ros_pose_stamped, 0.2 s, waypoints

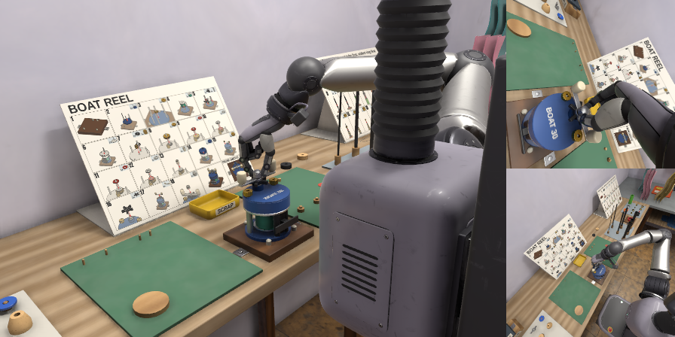R 409 -129 133, -1 -1 -100, 83 55 -1, 3, tips 12 28 104, 13 51 105, 6 37 55, -8 34 50. Base. Camera -158 409 429, 69 -64 -35, -69 -72 -5
pose: {position: {x: 0.4091, y: -0.1290, z: 0.1325}, orientation: {x: -0.474, y: -0.881, z: 0.006, w: 0.003}}
gripper: {position: 0.0033}
thumb: {thumb_x: 0.0124, thumb_y: 0.0280, thumb_z: 0.1044}
index: {index_x: 0.0131, index_y: 0.0508, index_z: 0.1050}
middle: {middle_x: 0.0055, middle_y: 0.0371, middle_z: 0.0551}
ring: {ring_x: -0.0082, ring_y: 0.0335, ring_z: 0.0498}
base: {forward: 0.0000, left: 0.0000, turn_left: 0.000}

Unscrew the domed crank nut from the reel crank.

pose: {position: {x: 0.4100, y: -0.1279, z: 0.1329}, orientation: {x: -0.211, y: -0.978, z: 0.003, w: -0.001}}
gripper: {position: 0.0000}
thumb: {thumb_x: 0.0135, thumb_y: 0.0382, thumb_z: 0.1012}
index: {index_x: 0.0149, index_y: 0.0403, index_z: 0.1012}
middle: {middle_x: 0.0055, middle_y: 0.0371, middle_z: 0.0539}
ring: {ring_x: -0.0082, ring_y: 0.0345, ring_z: 0.0481}
base: {forward: -0.0001, left: 0.0000, turn_left: 0.000}
